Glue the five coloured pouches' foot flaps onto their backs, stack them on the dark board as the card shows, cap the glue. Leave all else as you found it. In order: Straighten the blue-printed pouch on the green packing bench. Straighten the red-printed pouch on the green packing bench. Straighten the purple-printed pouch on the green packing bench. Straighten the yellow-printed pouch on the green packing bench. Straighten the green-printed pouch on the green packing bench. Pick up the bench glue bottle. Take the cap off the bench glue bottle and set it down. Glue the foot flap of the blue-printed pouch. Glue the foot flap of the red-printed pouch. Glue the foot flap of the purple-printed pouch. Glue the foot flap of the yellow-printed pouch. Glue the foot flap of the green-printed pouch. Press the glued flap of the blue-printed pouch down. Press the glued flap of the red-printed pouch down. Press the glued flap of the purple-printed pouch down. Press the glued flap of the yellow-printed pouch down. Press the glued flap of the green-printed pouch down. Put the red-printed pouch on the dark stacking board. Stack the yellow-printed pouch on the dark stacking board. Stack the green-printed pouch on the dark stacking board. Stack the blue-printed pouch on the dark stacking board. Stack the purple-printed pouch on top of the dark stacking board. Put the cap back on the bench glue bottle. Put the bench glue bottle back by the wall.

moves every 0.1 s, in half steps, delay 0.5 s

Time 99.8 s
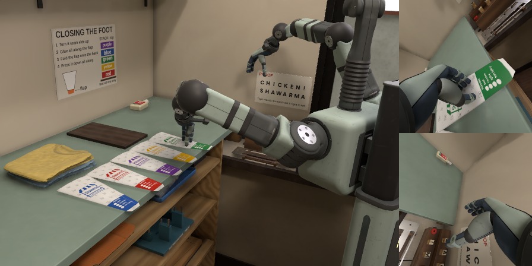C520 R561573645500600500434500576079t513494604i518586605m503586605r490586602e616526567 L496628571500600502488502401024t509477604i518442605m503441605r489440602e501560479

hold
Lt503505501
L502504496500494500500t503505501
L502500498500486500500t503506501
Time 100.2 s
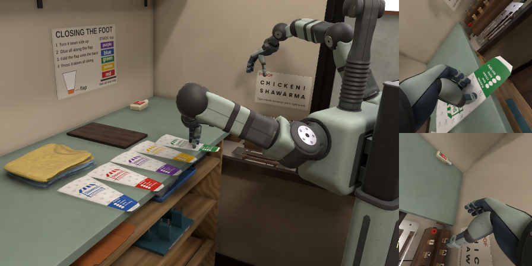C520 R561573645500600500434500576079t513494604i518586605m503586605r490586602e616526567 L502628567500600502484502401025t512478604i518442605m503441605r489440602e501561475

L500496498500480498500
L500492498502480498500
L509480487514488499500t499501500i500501499r500501500
L518472476528496501500t498493499i500504499m500501500r500505500
L525476468536496501500t498492499r500506500
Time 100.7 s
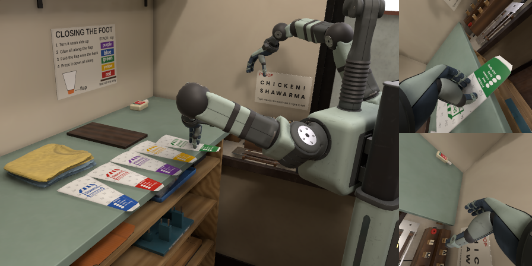C520 R561573645500600500434500576079t513494604i518586605m503586605r490586602e616526567 L502628567500600502486502401026t513479604i518441605m503441605r489440602e501561475

L527488468538496502500r500504500
L529496473536496501500t499501501i500497501m500499501r500496500
L528502475536494501500t499503501i500497501r500495500
L528502475536494501500t499503500
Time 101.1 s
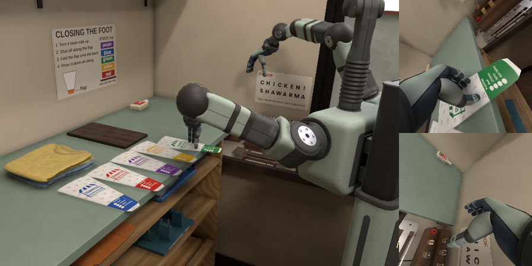C520 R561573645500600500434500576079t513494604i518586605m503586605r490586602e616526567 L502627566501600506499506400031t516484605i518441605m503441605r489441602e502562471

L528504475536496501500
L526508478536496501500
L520512484536496501500m500501500
L515516489536498501500
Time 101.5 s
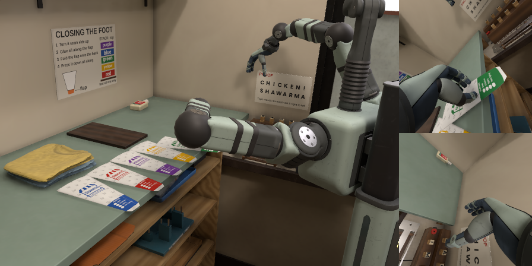C520 R561573645500600500434500575079t513494604i518586605m503586605r490586602e616526567 L508623560499595533501533405022t514477604i518444605m503442605r489445602e503574452

L513518491536500501500r500501500
L509520495536500503500t500499500
L506522499536500505500
L507522507534500505500
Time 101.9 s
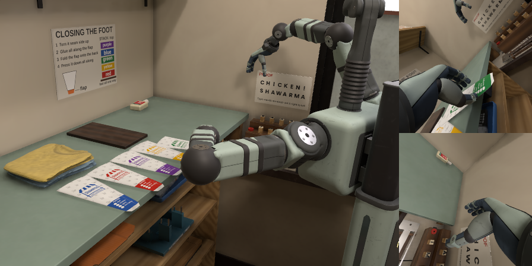C520 R561573645500600500434500576079t513494604i518586605m503586605r490586602e616526568 L513624556497582557505557418027t513480604i518442605m503441606r489441602e508590438

L508518517530500503500
L514508527518500500500
L513498531508500501500
L510494521
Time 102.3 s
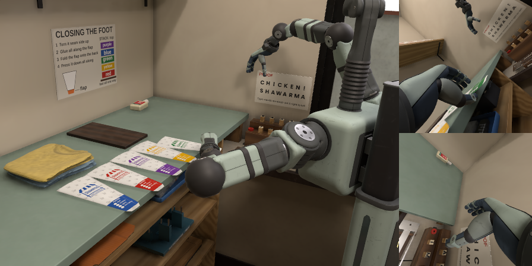C520 R561573645500600500434500576079t513494604i518586605m503586605r490586602e616526568 L516627555495564577505577436026t513480604i518442605m503442606r489441602e509593437

hold
hold
Lt500499500i500502500m500503500r500502500
Lt500496500i500505500m500506500r500505500
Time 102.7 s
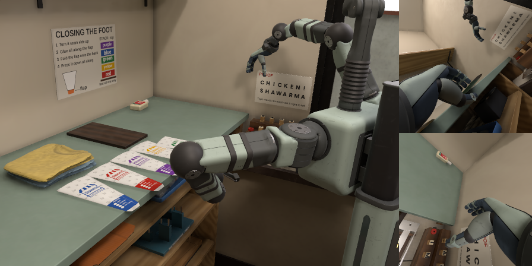C520 R561573645500600500434500576079t513494604i518586605m503586605r490586602e616526568 L517631558494548588504588452025t513479604i518442605m503442606r489442602e499593457

Li500505500r500505500
Lt500496501i500506500m500506500r500505500
Lt500497501i500506500m500506500r500505500
Lt500496500i500506500r500505500
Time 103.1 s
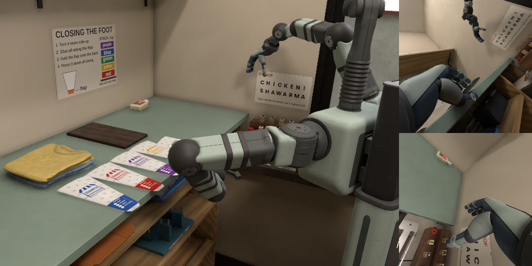C520 R561573645500600500434500576079t513494604i518586605m503586605r490586602e616526567 L518630561494547588503588453025t513479604i518442605m503442606r489442602e498594461

Lt499494500r500504500
Lt500495499i500503499m500502499r500505500
Lt500493498i500504499m500503499r500507500
Lt500494498m500504499r500507500
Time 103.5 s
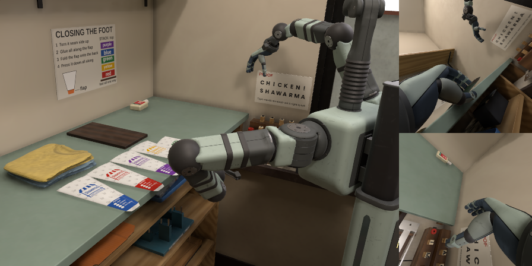C520 R561573645500600500434500576079t513494604i518586605m503586605r490586602e616526567 L518630561494547588503588453015t513475605i518448606m503449606r489448602e498594461

hold
hold
Li500502499
Lt500498499
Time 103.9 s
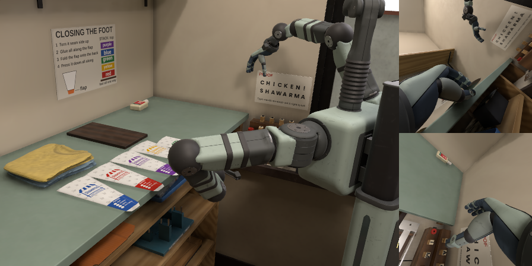C520 R561573645500600500434500576079t513494604i518586605m503586605r490586602e616526568 L518630561494547588503588453004t513470605i518453605m503453605r489454602e498594461

L502484500496500504500t500499500i500501500e506492480
L502446502483498510500e525480426
L504420502474498518500e538474399
L506428501470500519500r500501500
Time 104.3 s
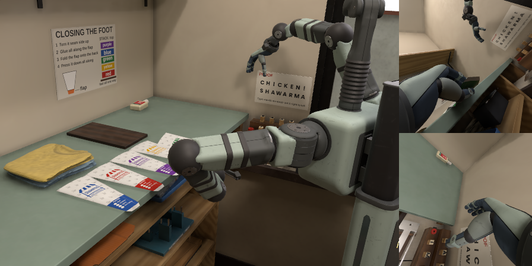C520 R561573645500600500434500576079t513494604i518586605m503586605r490586602e616526568 L518630561494547588503588453000t513467604i518455605m503456605r489459603e498593461

L506450503468500517500t500499500
L504468504466498515500t500501500
L502474504464498515500
L504476502464498515500
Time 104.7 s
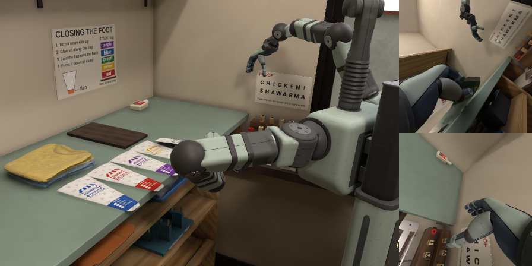C520 R561573645500600500434500576079t513494604i518586605m503586605r490586602e616526567 L517623562491553584499584446000t513467604i518455605m503456605r489459603e500591453

L506480503466496515500
L506484503466496517500
L504486504464498515500
L504486504465498513500
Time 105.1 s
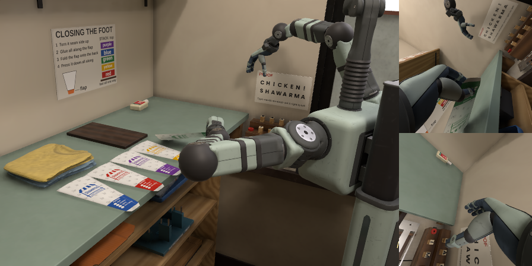C520 R561573645500600500434500576079t513494604i518586605m503586605r490586602e616526568 L518614562482570569490569428000t513468604i518455605m503456605r489460603e506587442

L506488505464496515500
L506490505466496515500
L506492505467498513500
L506492505467498511500
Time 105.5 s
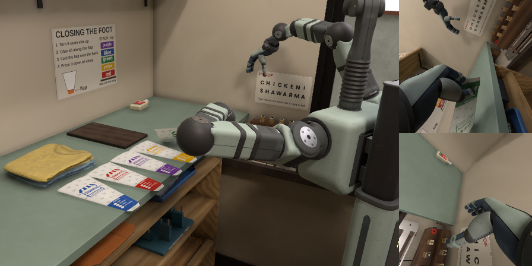C520 R561573645500600500434500576079t513494604i518586605m503586605r490586602e616526567 L518611562472582550484547413000t513469604i518455605m503456605r489460603e504575449

L506494505465496511500
L506498505465496513500
L506500505465498513500
L504502504465498511500e534468565
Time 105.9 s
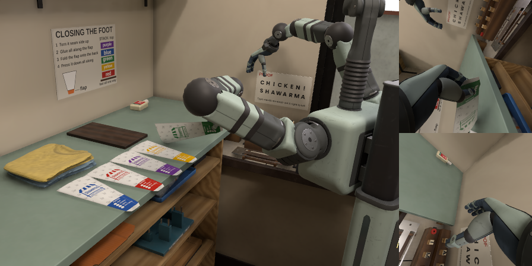C520 R561573645500600500434500576079t513494604i518586605m503586605r490586602e616526567 L518609562462589527483522404000t513469604i518456605m503456605r489460603e506555462

L504504504465498509500
L504506504465498509500
L504508504465498509500
L504510504465496509500
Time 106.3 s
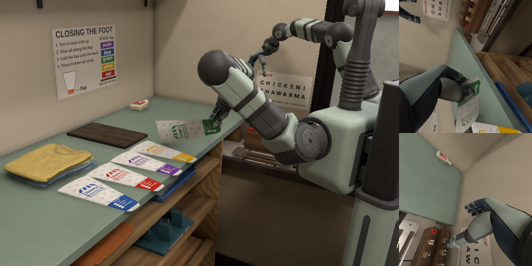C520 R561573645500600500434500576079t513494604i518586605m503586605r490586602e616526567 L518608562454589502484494401000t513469604i518456605m503456605r489460603e514540475

L504512504465496509500
L504514504465498509500
L502516504465498509500
L502520504465498509500
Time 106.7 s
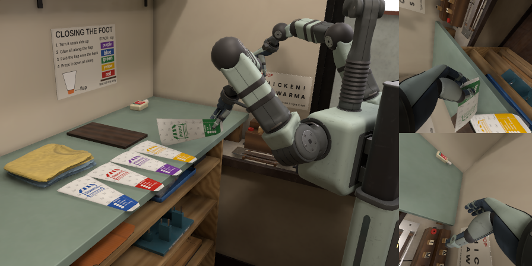C520 R561573645500600500434500576079t513494604i518586605m503586605r490586602e616526567 L518609563448583478487467406000t513469604i518456605m503456605r489460603e522534489

L502524502465496509500
L502530502465496507500
L502546502465498505500
L502570502466500503500
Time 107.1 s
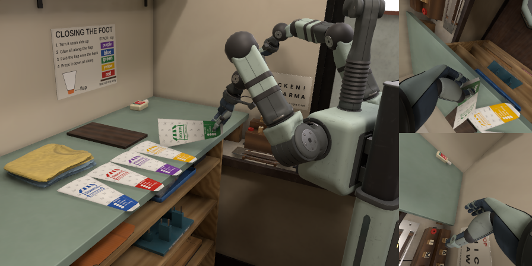C520 R561573645500600500434500576079t513494604i518586605m503586605r490586602e616526567 L518612563444570457492443418000t513469604i518456605m503456605r489460603e531531505

L502574500470500501500i500499500m500499500
L502546500484500501500t500501500i500498500m500498500r500497500
L500514498t500502500i500496500m500496500r500494499
L500502496t500506500i500493500m500492500r500490500
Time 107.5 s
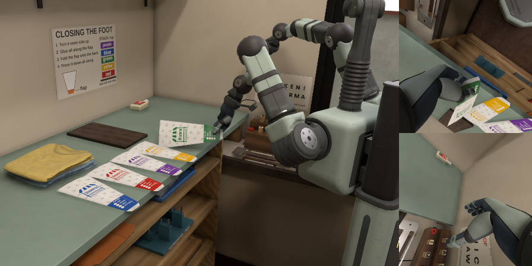C520 R561573645500600500434500576079t513494604i518586605m503586605r490586602e616526567 L518618564442553439497423436000t513469604i518456605m503456605r489460603e541535521

L500504496t500502500i500496500m500495500r500493500
L500504498500500500500t500504500i500495500m500494500r500492500
L500504498
L500502498t500506500i500494500m500495500r500493500
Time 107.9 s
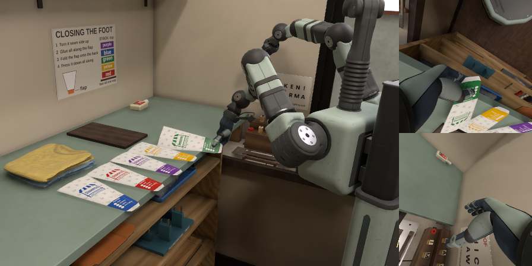C520 R561573645500600500434500576079t513494604i518586605m503586605r490586602e616526567 L519629564441541430498413451002t513469604i518454605m503455605r489459602e546546535

L500502498t500506501i500494501m500494501r500493500
Lt500505500i500495500
Lt500503500
Li500499500r500498500
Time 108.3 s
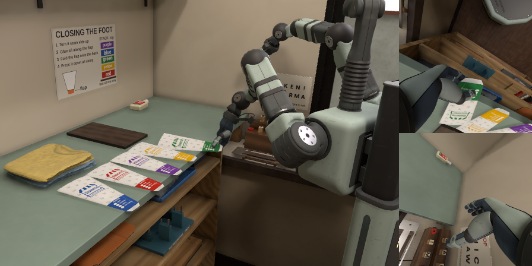C520 R561573645500600500434500576079t513494604i518586605m503586605r490586602e616526567 L519630564441541430498413451013t513473604i518448605m503448605r489449602e545546536

hold
hold
hold
L498500496
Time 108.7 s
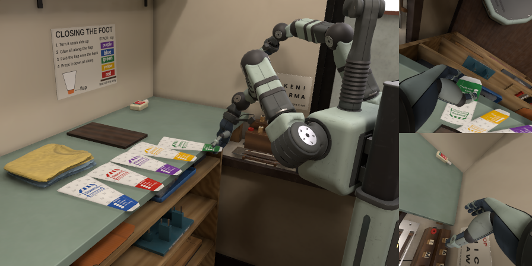C520 R561573645500600500434500576079t513494604i518586605m503586605r490586602e616526567 L519631564441541430498413450025t512479604i518442605m503442605r489442602e545547536

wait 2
L519494536
L534484569r500499501
L527454557506498499500
L504428520513496493500
L484438495521494488500r500501500
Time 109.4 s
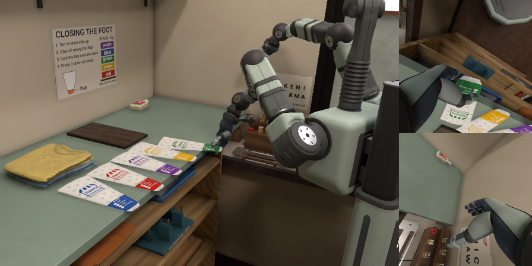C520 R561573645500600500434500576079t513494604i518586605m503586605r490586602e616526567 L518631564441541430498413450026t512480604i518441605m503441605r489441602e545547536

L475466486528490484500
L473486487532490481500r500501499
L473494489534490481500
L475496488532490483500
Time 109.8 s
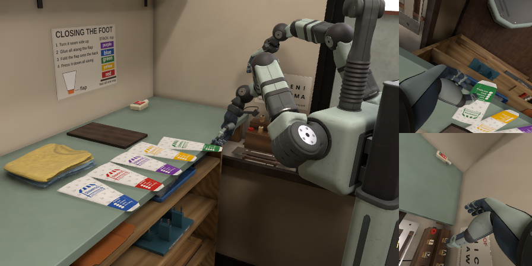C520 R561573646499600500434500576079t513494604i518586605m503586605r490586602e616526567 L523624574442544431498415448026t512480604i518441605m503441605r489440603e554549540

L475496486532490483500
L475498486532490483500
L473500487532490481500
L473500487534490481500
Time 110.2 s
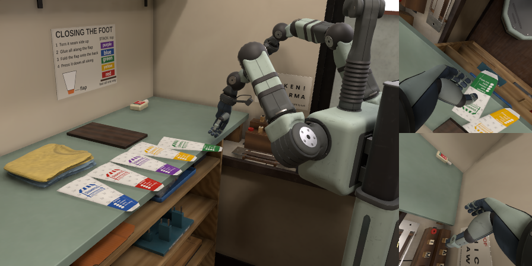C520 R561573645500600500434500576079t513494604i518586605m503586605r490586602e616526567 L518618573453564439492428431026t512480604i518441605m503441605r490441602e542540528

L473500485534488483500
L475498486532488483500
L475498486532490483500e447540427
L475500488532490483500
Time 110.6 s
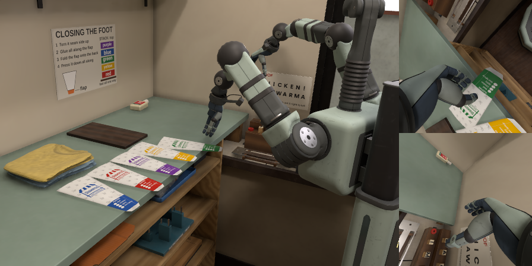C520 R561573645500600500434500576079t513494604i518586605m503586605r490586602e616526567 L513618571467582453490448415026t512480604i518441605m503441605r490441602e526539513

L473502485532490481500
L473502485532490481500
L477502486530490485500
L487502491519494492500
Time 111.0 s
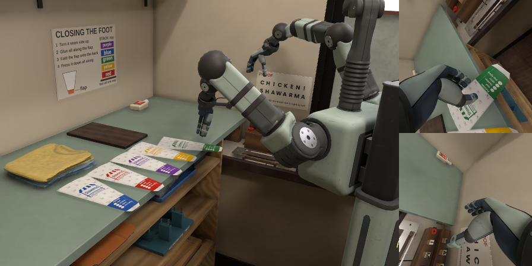C520 R561573645500600500434500576079t513494604i518586605m503586605r490586602e616526567 L508619569483595473492471405026t512480604i518441605m503441605r490441602e514543496

L498500498
hold
hold
hold
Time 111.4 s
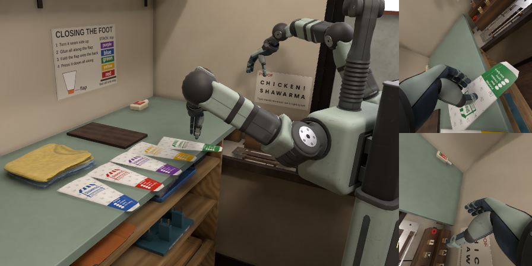C520 R561573645500600500434500576079t513494604i518586605m503586605r490586602e616526567 L502619567497600496497496400026t512480604i518441605m503441605r490441602e505553479

hold
hold
L504498500
hold
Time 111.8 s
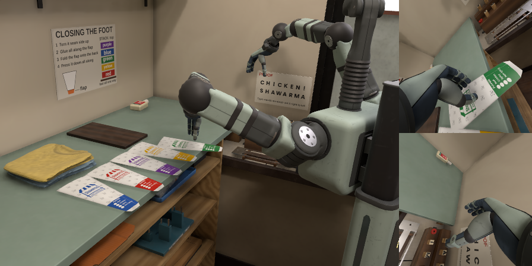C520 R561573645500600500434500576079t513494604i518586605m503586605r490586602e616526567 L501620567500600502499502400026t512480604i518441605m503441605r490441602e503557473

hold
hold
L508526499500488498500
L514552499500478498500
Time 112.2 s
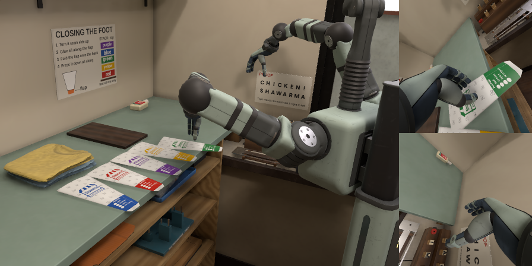C520 R561573645500600500434500576079t513494604i518586605m503586605r490586602e616526567 L501620567500600502499502400026t512480604i518441605m503441605r490441602e503557473

L510548499500482500500
L504528500500494500500
L494512503502508500500
L483506506500518500500
L475506508500522500500
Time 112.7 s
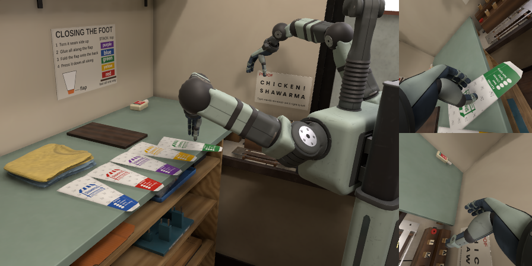C520 R561573645500600500434500576079t513494604i518586605m503586605r490586602e616526567 L502622567500600502502502400026t512480604i518441605m503441605r490441602e503558474

L473506510500524500500
L473506508500522500500t497499500
L475506508500522502500t497499500
L475506508500524502500t496499501
